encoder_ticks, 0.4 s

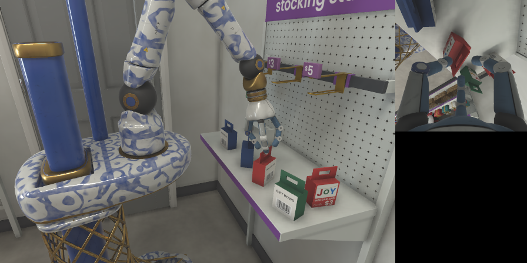R joints 36 14 16 129 -30 29 74, 409 -183 128, 12 -23 -96, 33 -91 26, 44, tips 0 -28 147, 27 16 146, -27 16 146. Torso joints 579. Base. Camera -79 -716 461, 39 84 -38, 90 -43 -2
2456,2213,2228,3514,1710,2375,2886,44,0,-28,147,27,16,146,-27,16,146,579,0,0,2048

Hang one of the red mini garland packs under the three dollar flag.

2384,2234,2180,3531,1599,2358,3008,43,0,-29,147,25,15,146,-26,15,146,579,0,0,2048
